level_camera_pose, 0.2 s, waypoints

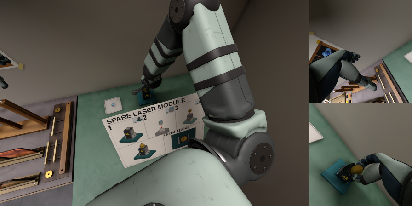R -47 575 420, 0 100 -1, -31 1 95, 22, tips 13 23 104, 20 59 105, 5 57 105, -8 35 48. L -412 259 244, 0 100 0, 48 0 -88, 81, tips 13 10 103, 18 -89 104, 3 -89 105, -11 -90 102. Base. Head -29 60. Camera 684, 0 87 49, 100 0 0
R488644355500600499469501595022t500500500i500500500m500500500r500500500 L397565311500600500548500412081t500500500i500500500m500500500r500500500 B500500500 E500500

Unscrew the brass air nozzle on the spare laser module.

R488644355500600498434501575008t501516495i499490497m500490497r500501499
